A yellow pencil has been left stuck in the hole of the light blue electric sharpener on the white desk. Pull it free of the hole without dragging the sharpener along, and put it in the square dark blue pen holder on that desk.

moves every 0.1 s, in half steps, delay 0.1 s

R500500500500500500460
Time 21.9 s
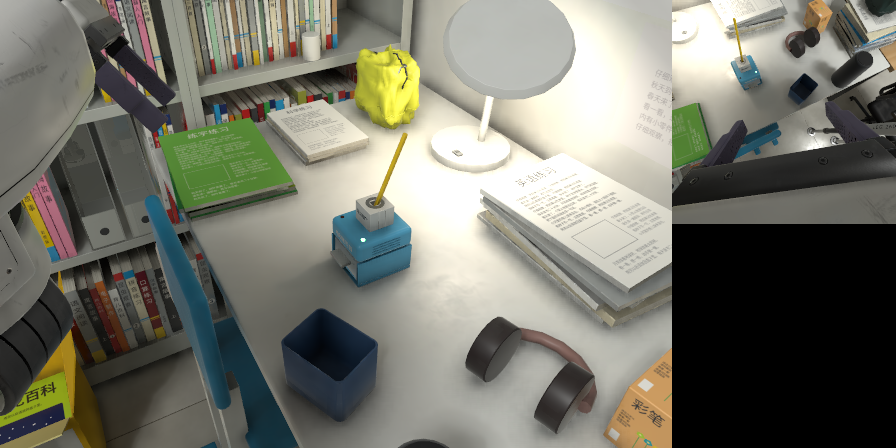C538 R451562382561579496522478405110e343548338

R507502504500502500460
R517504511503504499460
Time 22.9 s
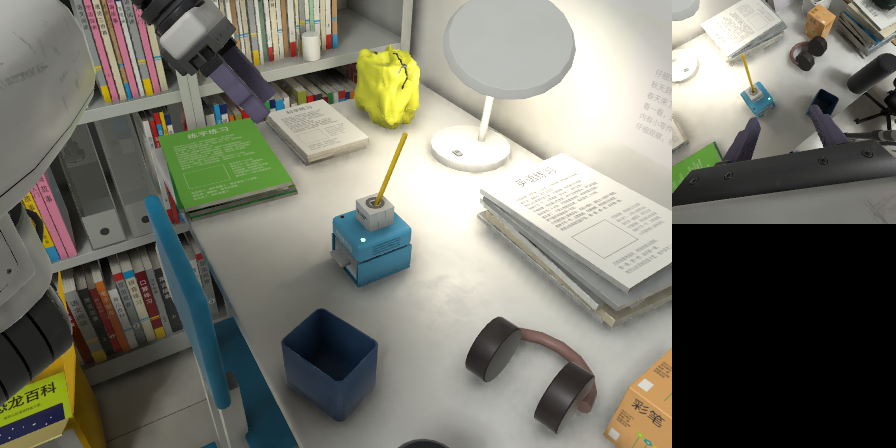C538 R481570400563577490501487401070e362542371

R591530554509516496500
R591534554509518496500
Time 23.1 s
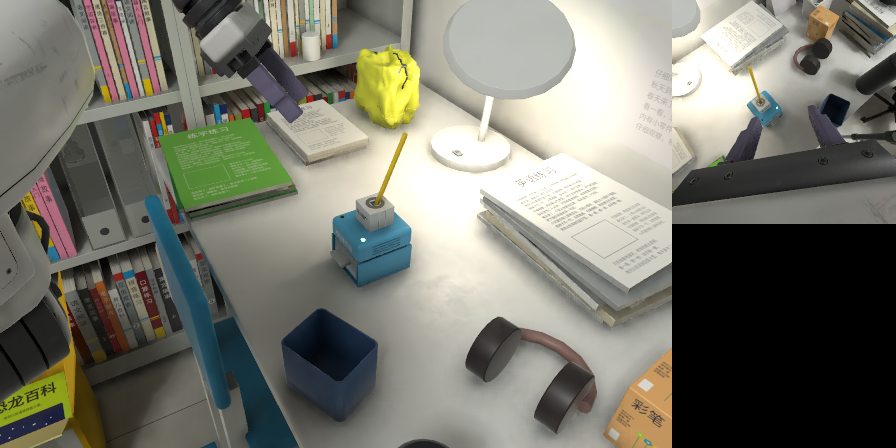C538 R493574407563577488493490401065e370543380

R591538551509518496500
R589542546509518496500e580520566
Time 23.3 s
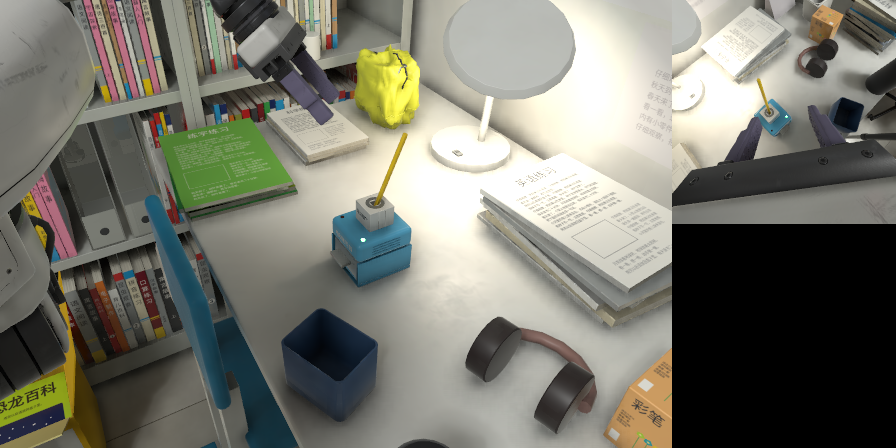C538 R500577411563576486488492401065e378546388

R582546537509516496500
R569546528509514496500
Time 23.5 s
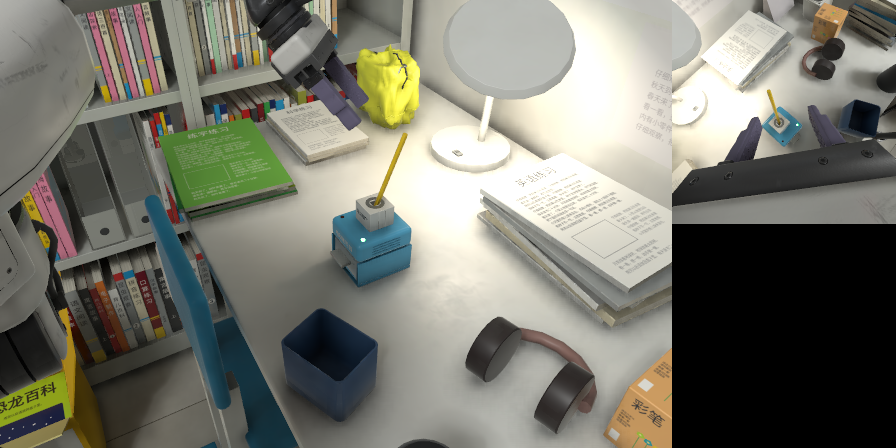C538 R510583416563576484480496402065e386548394

R550540518506510497500
R529530509504506497500
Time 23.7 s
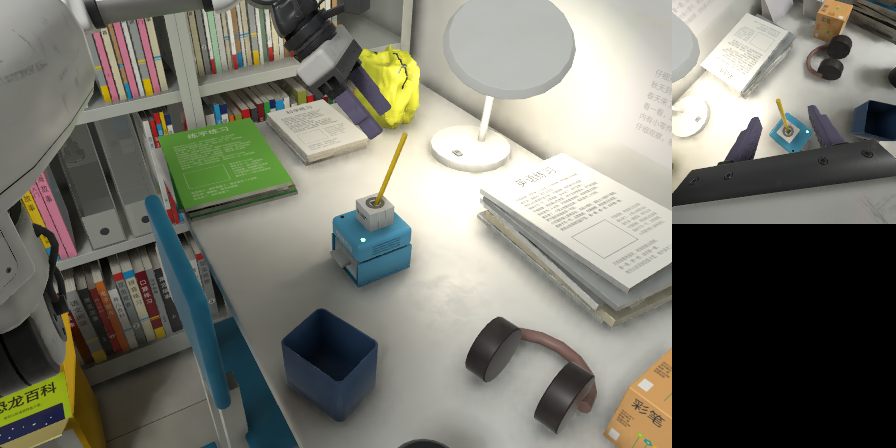C538 R514586417563576484477498403065e391551397

R515518501
hold
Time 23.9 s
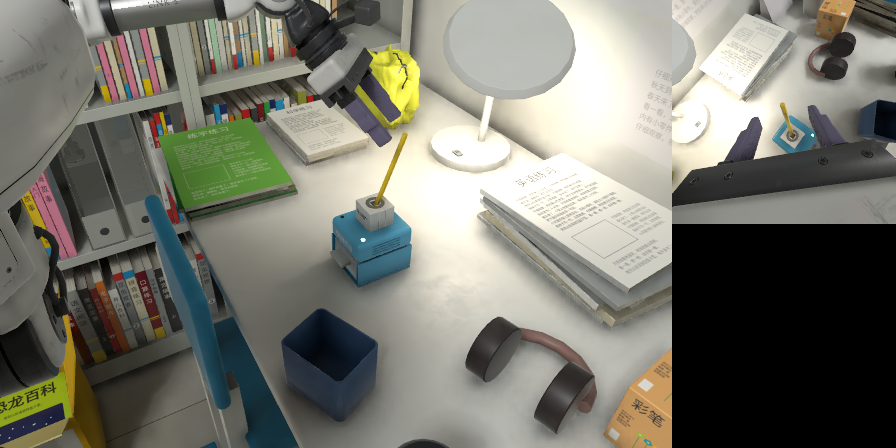C538 R516589417564575483476499403065e393552399

R500502500502500501500
hold
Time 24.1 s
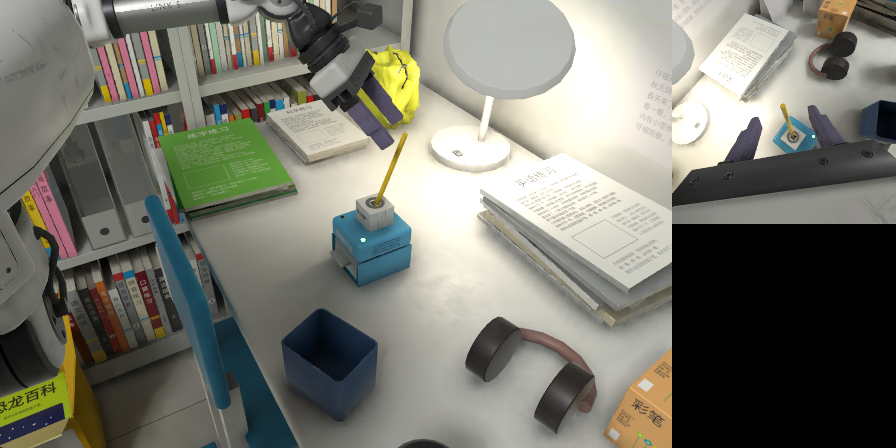C538 R516589417563576484476499403065e393552399

hold
R505508498
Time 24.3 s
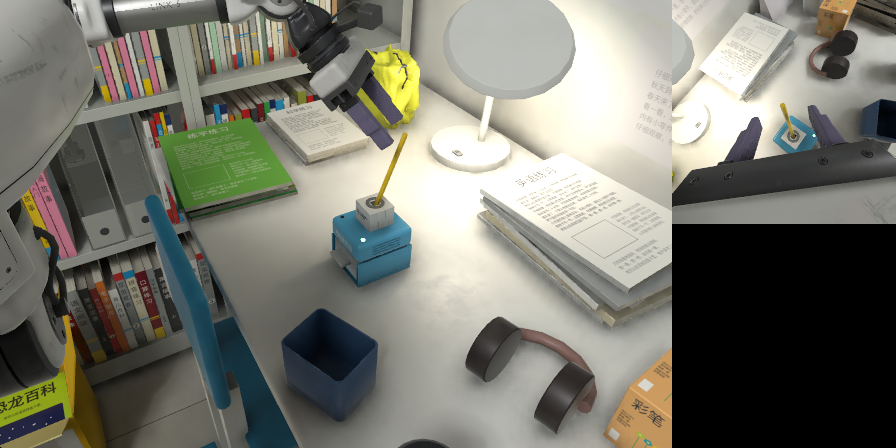C538 R516589417563576484476499403065e393552399

R513524498500500500491
R522542493
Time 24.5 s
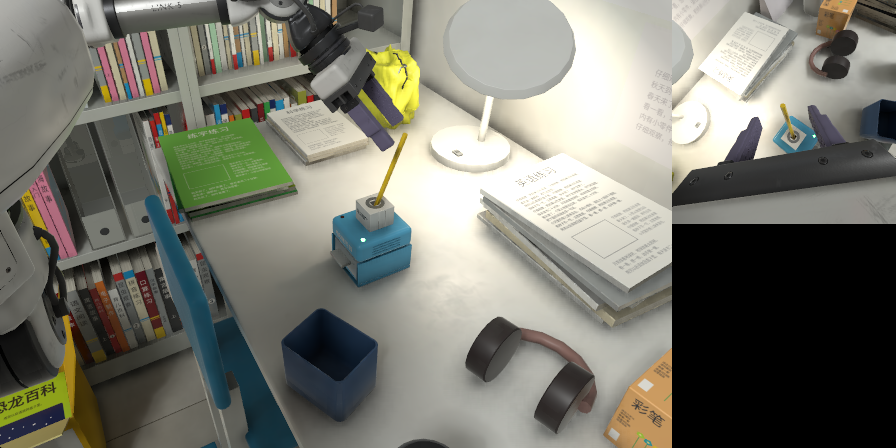C538 R517591417563576484476499403065e394553399

R529556493503500499475e519510510
R527552492
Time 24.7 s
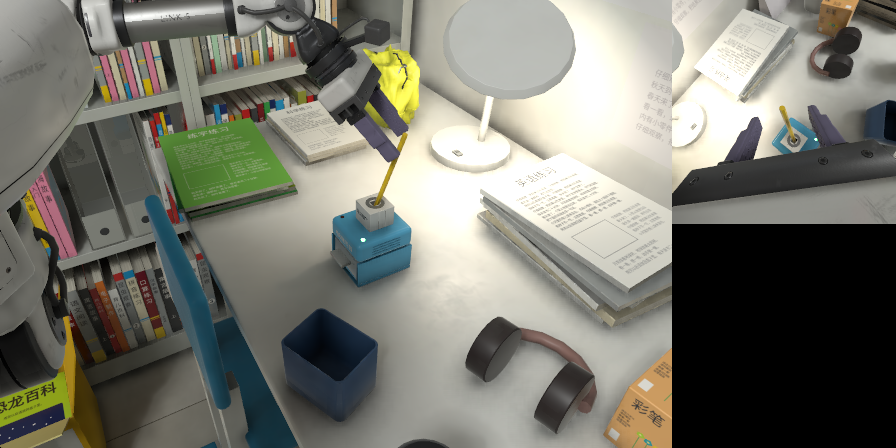C538 R520596416563576484476500403065e396554400

R518536496
R510518499
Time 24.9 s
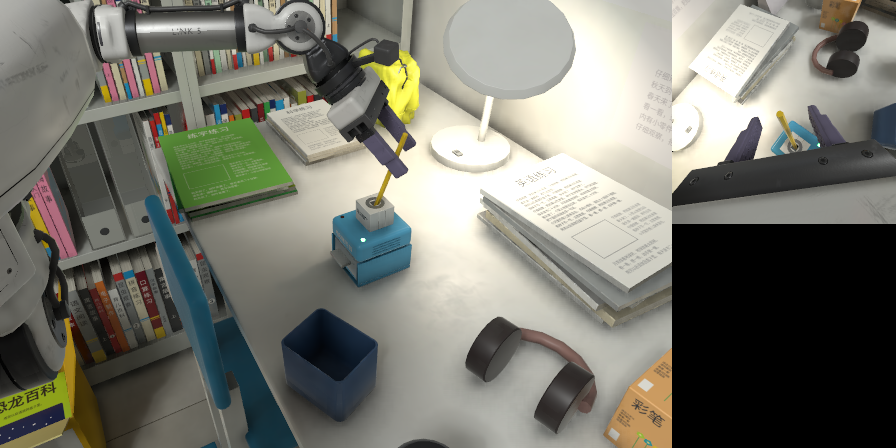C538 R523601415563576485476501403055e397555401

R504508500
hold
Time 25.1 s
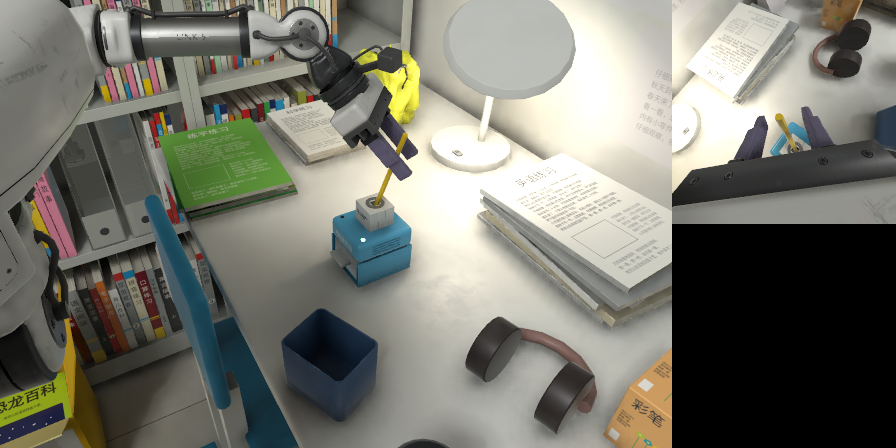C538 R523602415563576485476501403040e398555401

R500500500500500500460
hold
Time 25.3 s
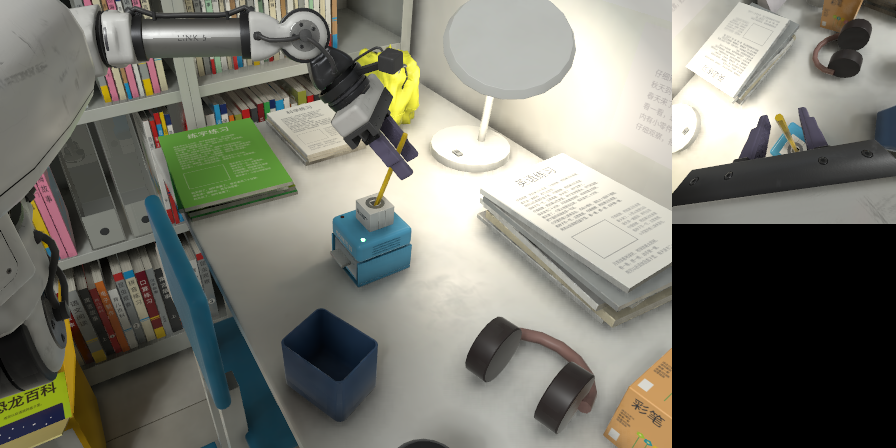C538 R523602415563576485476501403026e398555401

hold
hold
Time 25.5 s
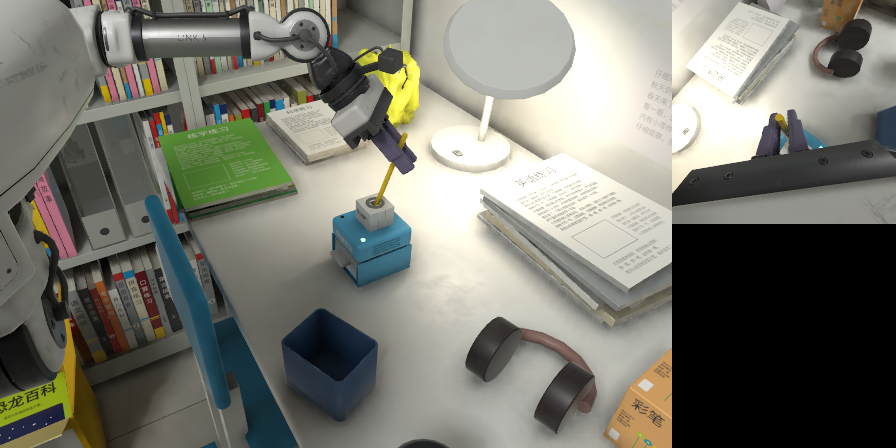C538 R523601415563576485476501403006e398555401

hold
hold
hold
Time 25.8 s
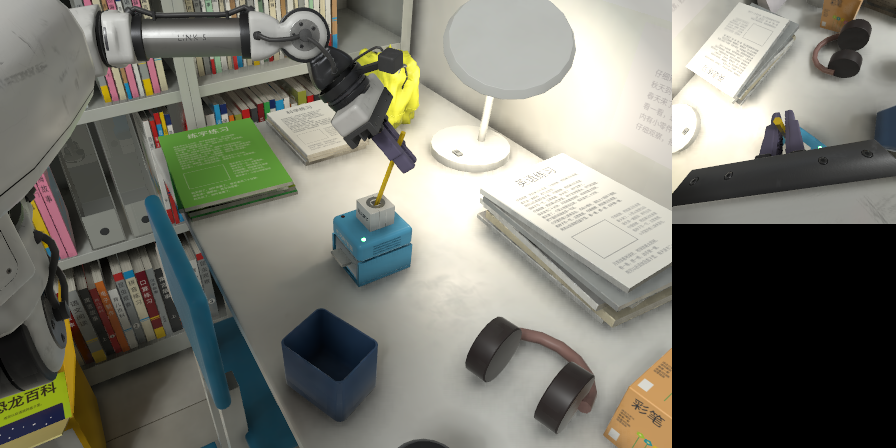C538 R523601415563576485476501403005e398555402

hold
R500494500
R502486501
R503472499
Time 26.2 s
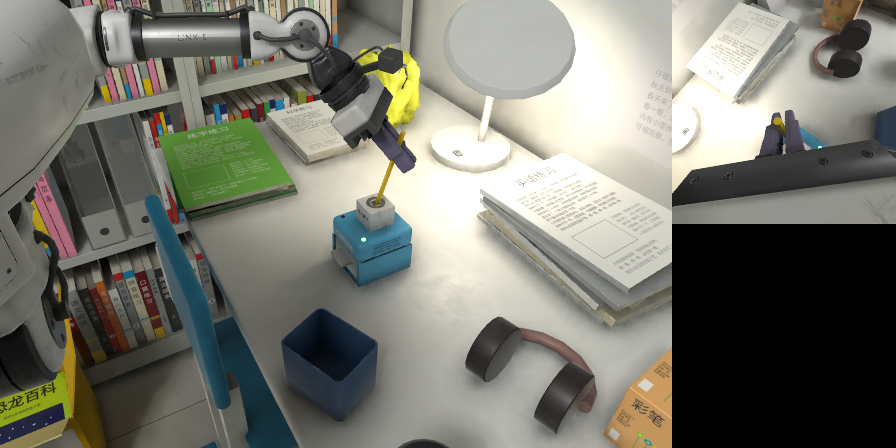C538 R523601415563576485476501403005e398555401

R505458498
R506446497
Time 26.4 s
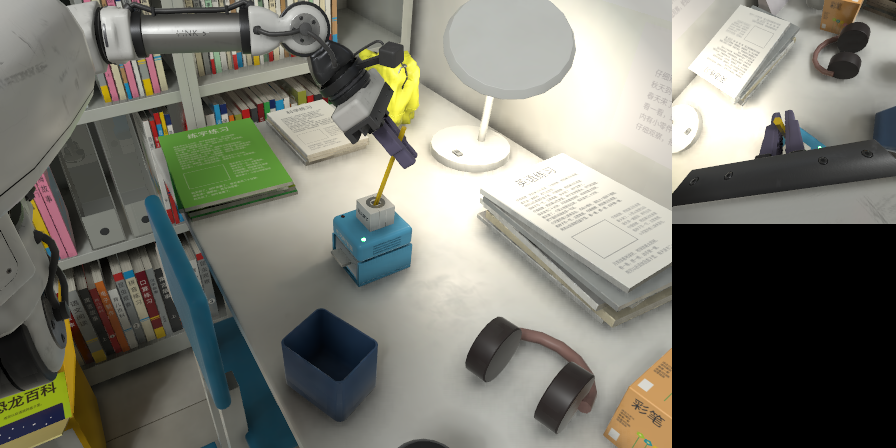C538 R523597415564576485476501403005e398553401

R508440498e511470492
R508450498
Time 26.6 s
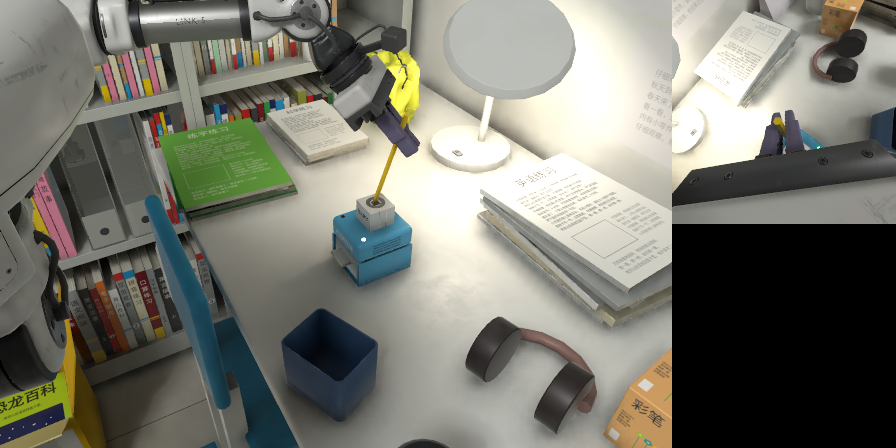C538 R524590415563576485476501403005e399550400

R505466498
R503484499
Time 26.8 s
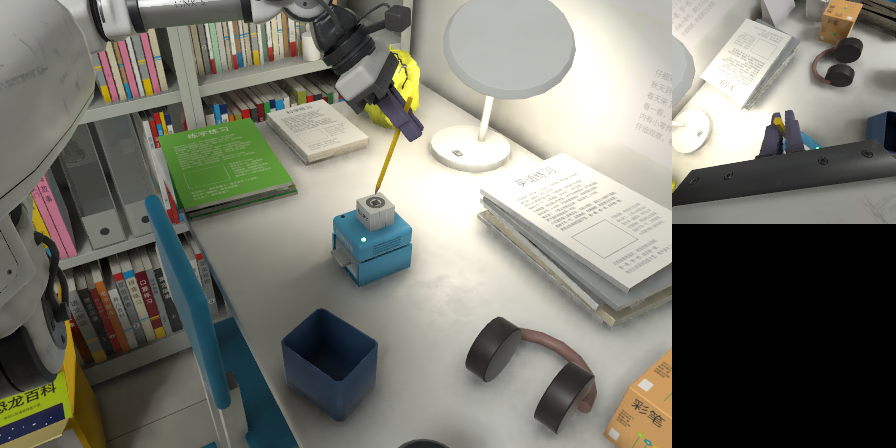C538 R525586415563576485476501403005e400549400

hold
hold
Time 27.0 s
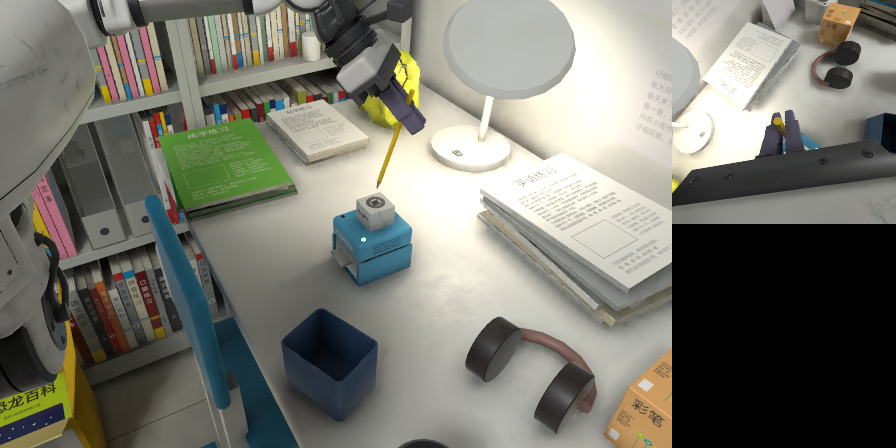C538 R525585415563576485476501403005e400548400

hold
R497498489
R491496475499502502500
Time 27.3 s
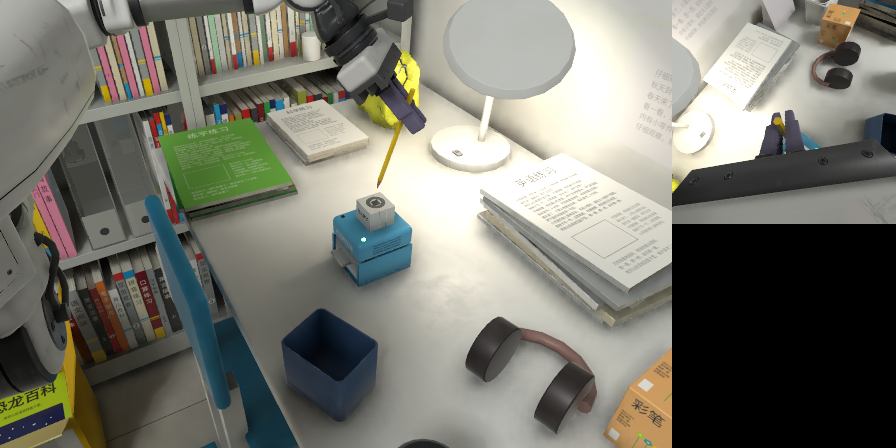C538 R525585414563576485476501403005e400548400

R484494450499506502500
R478494427499510502500e475484484
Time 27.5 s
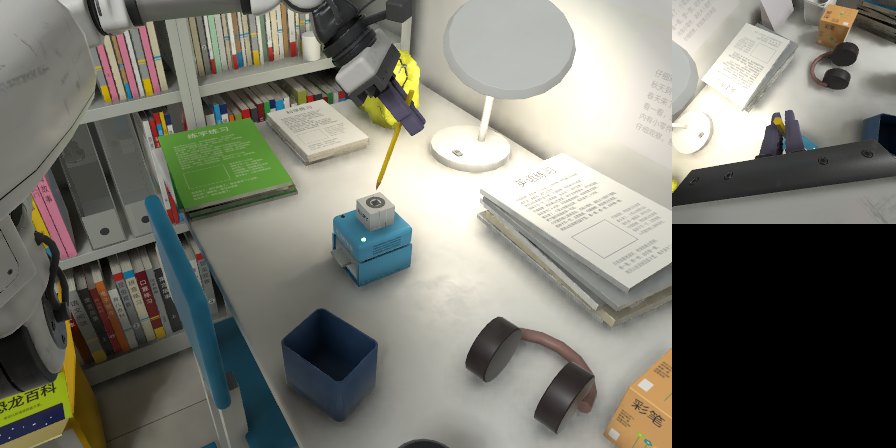C538 R524585411563576484475500403005e398547399

R471498410499510502500
R470500400498510504500
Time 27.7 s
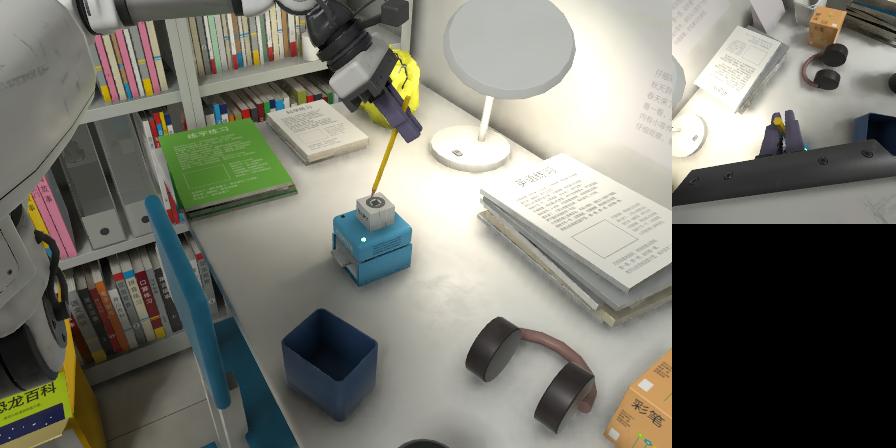C538 R521584400562576481471500404005e395545396

R469504397498512504500
R469508397498512504500e474486481
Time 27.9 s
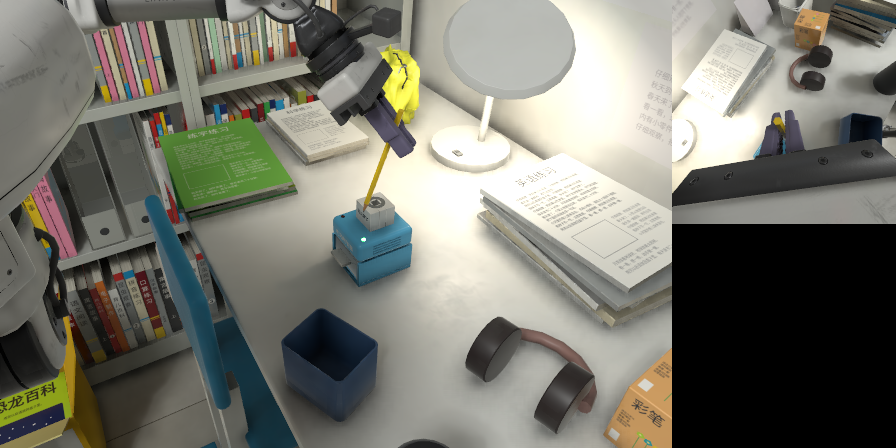C538 R518584392560577479468499405005e392544395

R467512396498512504500e476484481
R468516394498512504500e479488484
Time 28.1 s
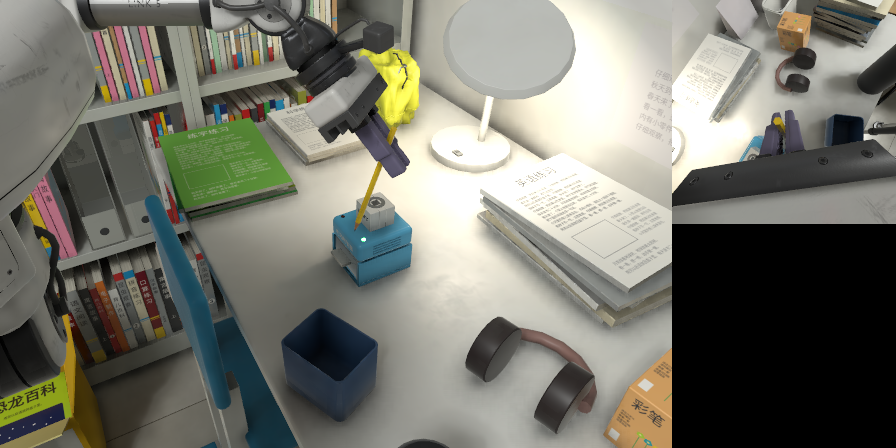C538 R515585382559578477464499407005e389542392

R469522397498512504500e484492487
R471528402496512503500e490492490
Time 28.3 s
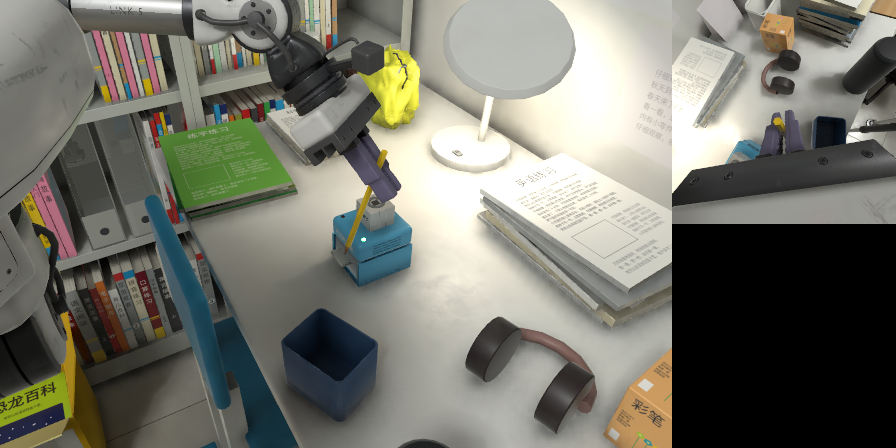C538 R512587371557578474461498408005e387541391

R475530416496510503500
R480530432498510504500
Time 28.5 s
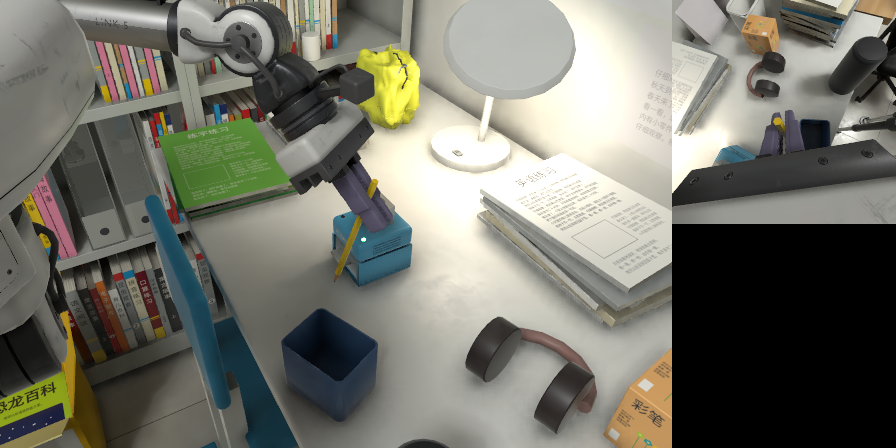C538 R509590361555578471457497410005e386540390

R485526456
R491520475499504502500
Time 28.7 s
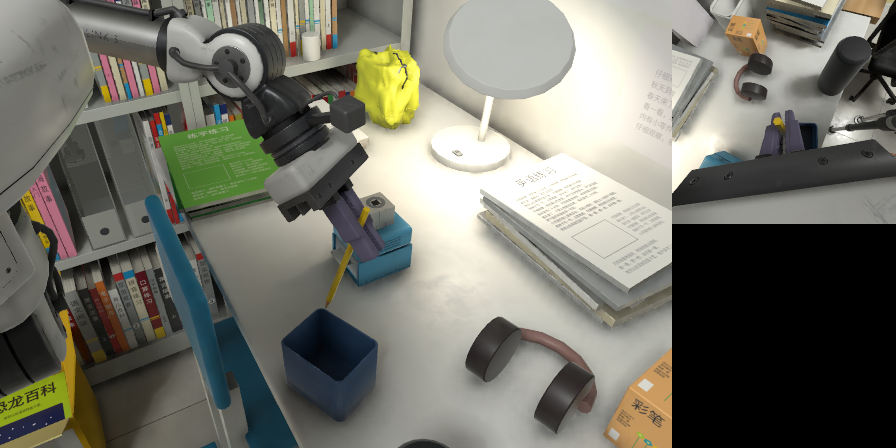C538 R506594354553579469454496411005e387539390

R495510488
hold
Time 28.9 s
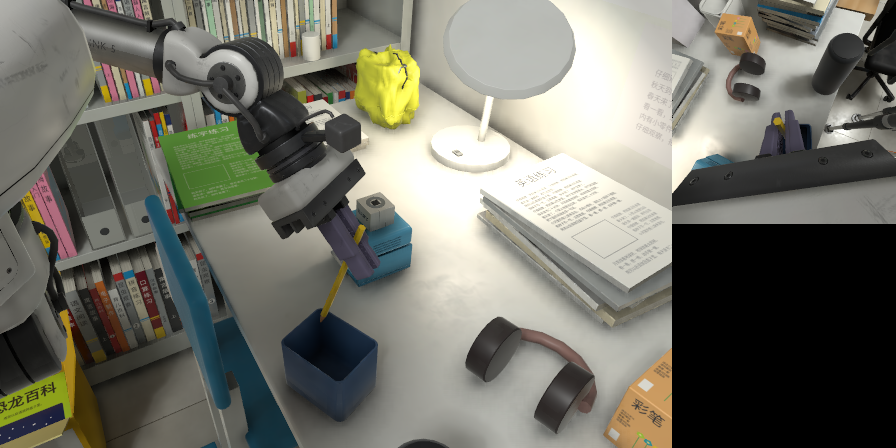C538 R506595352552579468453496412005e387540390

hold
R500500500
R500504500
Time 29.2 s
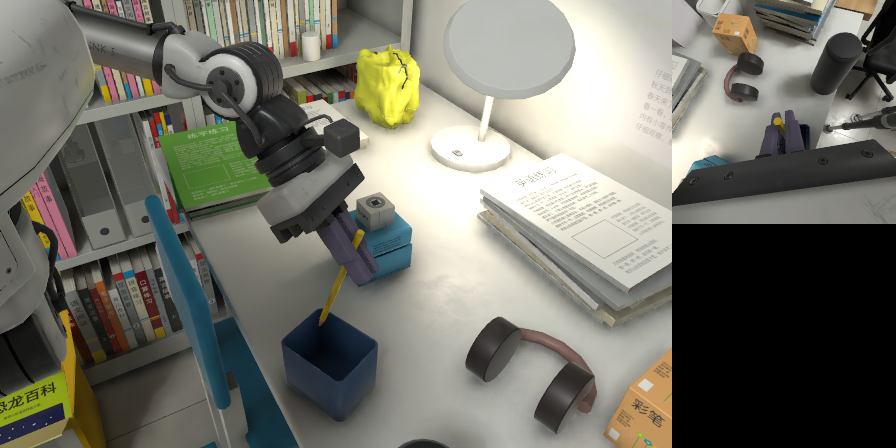C538 R506595352552579468453495412005e387540390

R501516498
R501534498
